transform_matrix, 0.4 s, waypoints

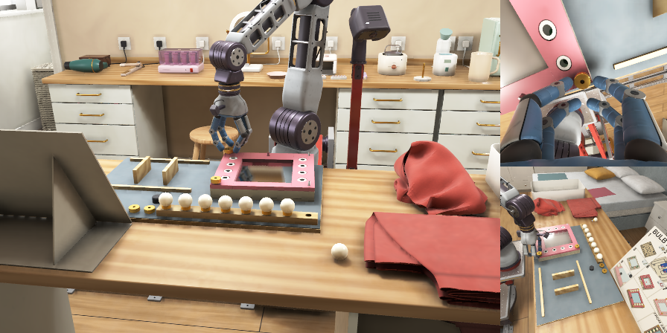R 527 -166 869, -1 0 -100, -32 -95 0, 29, tips 18 -23 146, 18 22 147, -18 12 143, -18 -12 143. Base. Camera 1786 86 1314, -92 -15 -37, -15 99 -2
matrix: 0.949 -0.315 -0.006 0.527 -0.315 -0.949 0.004 -0.166 -0.007 -0.002 -1.000 0.869; gripper: 0.029; thumb: 0.018 -0.023 0.146; index: 0.018 0.022 0.147; middle: -0.018 0.012 0.143; ring: -0.018 -0.012 0.143
base: 0.000 0.000 0.000

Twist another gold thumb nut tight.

matrix: 0.808 0.589 -0.005 0.531 0.589 -0.808 -0.001 -0.182 -0.005 -0.002 -1.000 0.870; gripper: 0.028; thumb: 0.018 -0.022 0.147; middle: -0.018 0.021 0.146; ring: -0.018 -0.021 0.146
